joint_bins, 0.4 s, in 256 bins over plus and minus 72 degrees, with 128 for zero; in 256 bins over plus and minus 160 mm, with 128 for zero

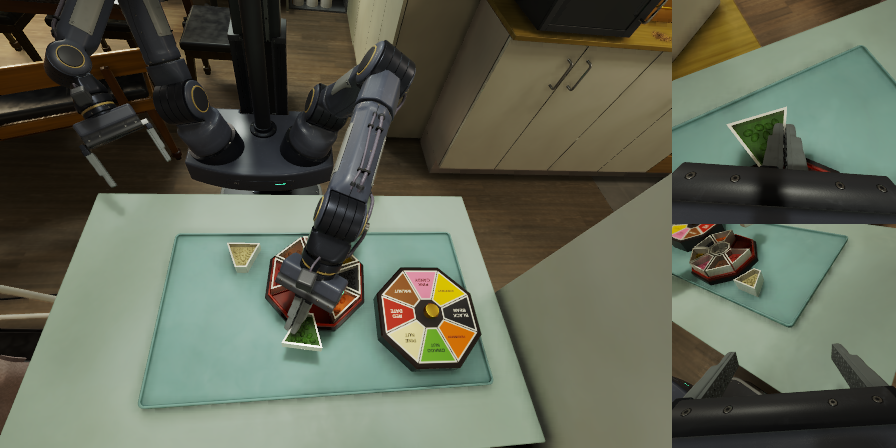R joints 9 -25 -8 130 25 46 111, 340 -231 911, 58 46 -68, 56 -82 -7, 110. L joints -3 39 11 69 -15 40 -20, 682 100 882, 53 -34 -78, -54 -84 0, 2. Torso joints 319. Base. Camera 841 103 1479, -53 13 -84, 7 99 10

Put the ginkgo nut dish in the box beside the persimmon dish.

128 128 128 128 128 128 128 255 127 112 122 154 126 116 138 0 128 128 128 128
